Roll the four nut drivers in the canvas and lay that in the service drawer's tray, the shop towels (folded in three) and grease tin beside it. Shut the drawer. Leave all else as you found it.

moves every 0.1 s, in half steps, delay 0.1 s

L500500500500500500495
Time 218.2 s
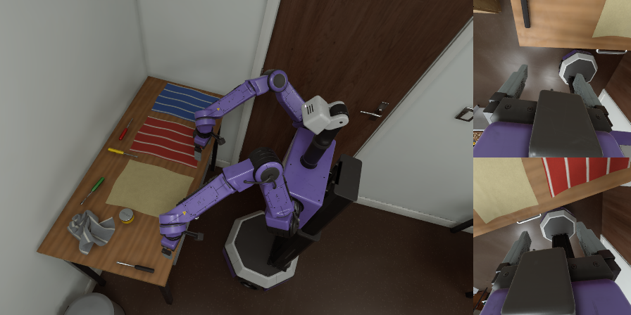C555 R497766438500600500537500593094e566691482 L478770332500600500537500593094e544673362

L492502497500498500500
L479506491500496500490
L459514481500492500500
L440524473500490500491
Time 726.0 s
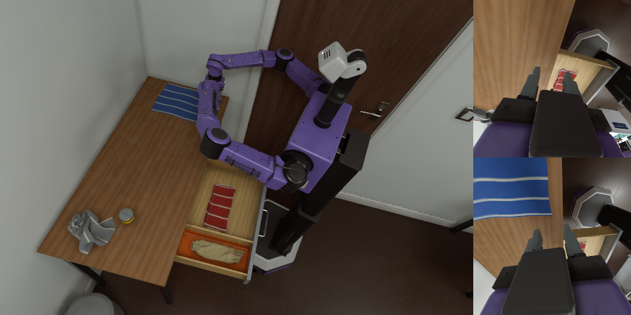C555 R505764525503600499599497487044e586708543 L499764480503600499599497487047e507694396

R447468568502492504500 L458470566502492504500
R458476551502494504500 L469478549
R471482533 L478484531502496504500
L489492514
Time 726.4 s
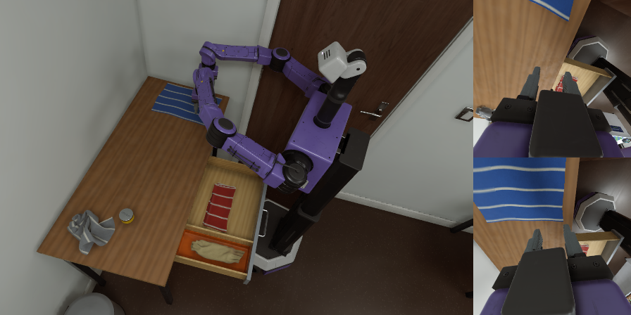C555 R496758536501600500600499491044e580704537 L492758491501600500600499491047e512695409

R496496505
hold
hold
hold
hold
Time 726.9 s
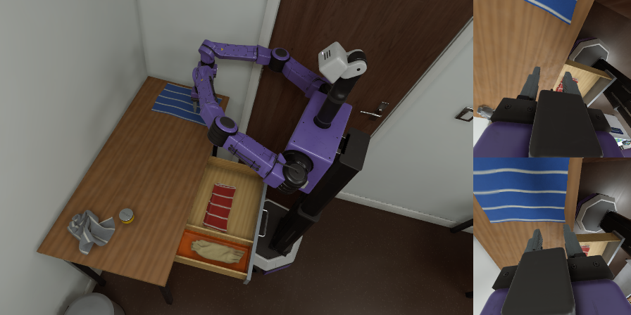C555 R495758538500600500600500491044e579704536 L491758492500600500600500491047e513695411

hold
Re501484498
Re501468496
Re499456492
Re499456489
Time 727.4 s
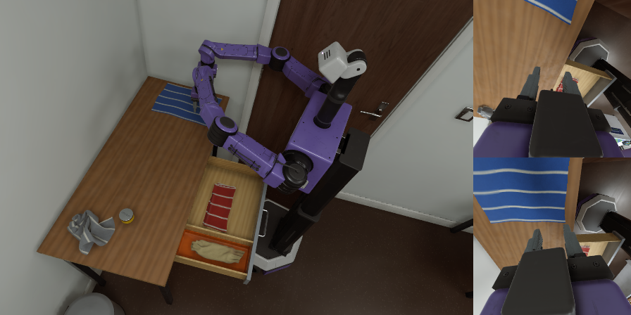C555 R495758538500600500600500491044e579701535 L491758492500600500600500491047e513695411

Re494456485
Re495454481
Re494454478
R500500500e494458475
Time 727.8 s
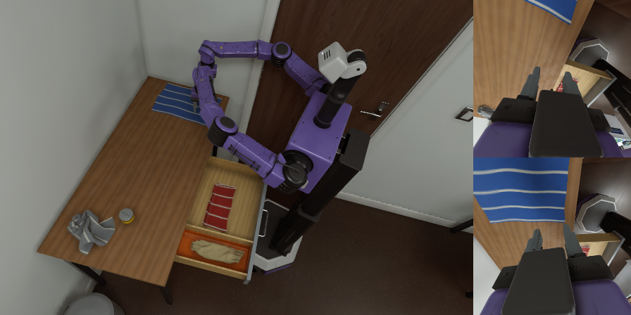C555 R495758538500600500600500491044e578693533 L491758492500600500600500491047e513695411

Re491462473
Re491464470
hold
R500498500
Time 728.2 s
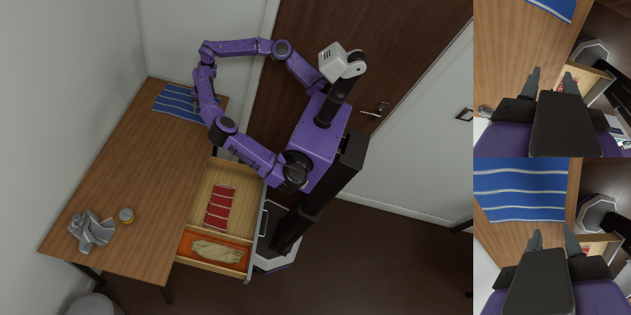C555 R495758538500600500600500491044e577686528 L491758492500600500600500491047e513695411

hold
hold
hold
hold
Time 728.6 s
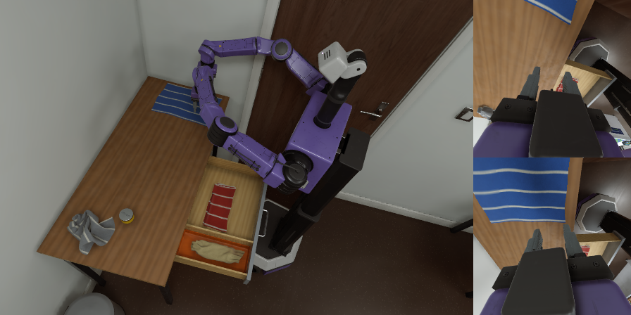C555 R495758538500600500600500491044e576685527 L491758492500600500600500491047e513695411

B503500498
B513500491
B527500480
R495506506 L495504506 B540499471
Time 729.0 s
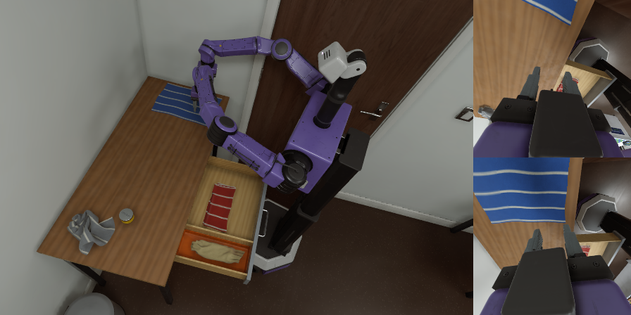C555 R495757539500600501600500490044e575685528 L491757494500600501600501490047e511695413

B548498466
R495508509 B549498466
B542499472
L505496497 B529500481
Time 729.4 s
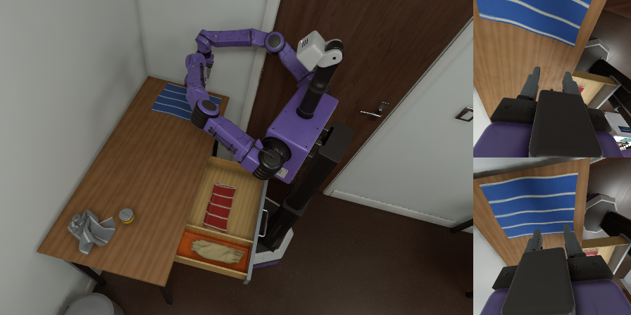C555 R489758561500600500598500481044e570685541 L481758516500600500598500481047e495695432

R507490488 L507492491 B513500491
hold
hold
hold
